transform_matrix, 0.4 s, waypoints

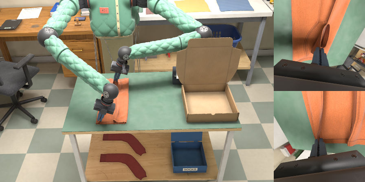R 917 -35 30, 1 -38 -93, 0 93 -38, 3. L 600 41 69, -1 -35 -94, 0 -94 35, 3. Base. Camera 2102 220 1165, -78 -2 -62, 0 100 -4
right matrix: -1.000 0.005 0.006 0.917 0.002 0.926 -0.377 -0.035 -0.007 -0.377 -0.926 0.030; gripper: 0.003
left matrix: 1.000 -0.002 -0.005 0.600 -0.003 -0.937 -0.350 0.041 -0.004 0.350 -0.937 0.069; gripper: 0.003
base: 0.000 0.000 0.000

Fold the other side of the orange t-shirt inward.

right matrix: -1.000 0.005 0.008 0.917 0.001 0.880 -0.475 -0.029 -0.010 -0.475 -0.880 0.028; gripper: 0.004
left matrix: 1.000 -0.003 -0.003 0.600 -0.004 -0.884 -0.467 0.059 -0.001 0.467 -0.884 0.040; gripper: 0.001
base: 0.000 0.000 0.001
